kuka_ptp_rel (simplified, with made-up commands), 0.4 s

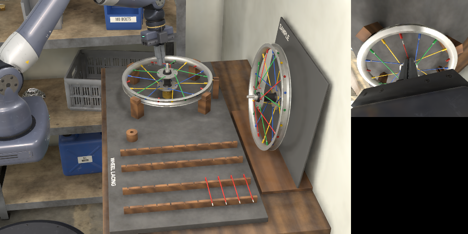R joints -32 56 55 -14 73 -77, 580 264 122, 8 -22 -97, 92 40 -1, 1. Torso joints 542. Base. Camera 334 -1432 1036, 14 82 -56, 98 -17 0

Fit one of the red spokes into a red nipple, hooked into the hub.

PTP_REL {A1 -0.47, A2 0.25, A3 -0.05, A4 0.03, A5 -0.10, A6 0.49}
GRIP(0.3)
